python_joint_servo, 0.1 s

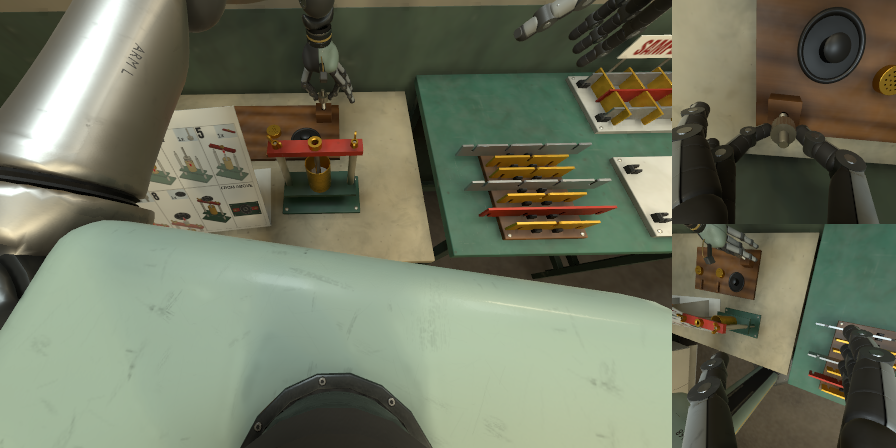R joints 151 53 -126 103 -71 45 -149, 515 -254 1145, 15 38 -91, 42 -86 -29, 126, tips 0 -75 145, 23 74 147, 0 74 147, -23 74 147. L joints 103 3 -132 46 -67 37 57, 699 136 857, 1 0 -100, -19 98 0, 24, tips 0 21 144, 23 -87 141, 0 -21 146, -23 -84 142. Torso joints 646. Base. Head 9 69. Camera 111 7 1346, 35 5 -93, 15 -99 0
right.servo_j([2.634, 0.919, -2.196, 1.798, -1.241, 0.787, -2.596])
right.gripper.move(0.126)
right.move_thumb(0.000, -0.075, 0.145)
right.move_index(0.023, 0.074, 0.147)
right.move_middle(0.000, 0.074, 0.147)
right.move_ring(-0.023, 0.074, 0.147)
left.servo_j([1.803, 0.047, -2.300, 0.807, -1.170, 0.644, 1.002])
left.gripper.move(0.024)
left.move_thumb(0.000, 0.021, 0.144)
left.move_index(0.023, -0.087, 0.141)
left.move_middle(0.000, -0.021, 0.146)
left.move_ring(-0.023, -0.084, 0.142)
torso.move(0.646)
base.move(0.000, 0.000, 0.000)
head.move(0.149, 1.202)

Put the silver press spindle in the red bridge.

right.servo_j([2.635, 0.920, -2.196, 1.800, -1.241, 0.786, -2.595])
left.servo_j([1.863, 0.130, -2.199, 0.973, -1.229, 0.554, 1.111])
left.gripper.move(0.009)
left.move_thumb(0.000, 0.005, 0.139)
left.move_index(0.023, -0.081, 0.144)
left.move_middle(0.000, 0.004, 0.136)
left.move_ring(-0.023, -0.077, 0.145)
